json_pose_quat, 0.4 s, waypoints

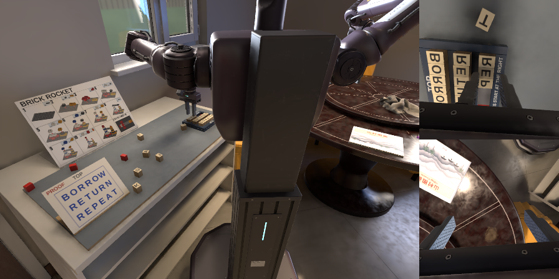R 399 -468 278, 0 0 -100, 0 100 0, 110. L 534 241 70, 0 0 -100, 58 81 0, 31. Base. Camera -552 161 582, 84 -2 -53, -3 -100 -1
{"right": {"position": [0.399, -0.468, 0.278], "rotation": [0.001, 0.000, -1.000, -0.001], "gripper": 0.110}, "left": {"position": [0.534, 0.241, 0.070], "rotation": [0.001, -0.306, -0.952, 0.000], "gripper": 0.031}, "base": [0.000, 0.000, 0.000]}

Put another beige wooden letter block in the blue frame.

{"right": {"position": [0.398, -0.466, 0.279]}, "left": {"position": [0.448, 0.366, 0.070], "rotation": [0.001, -0.322, -0.947, 0.000], "gripper": 0.039}}
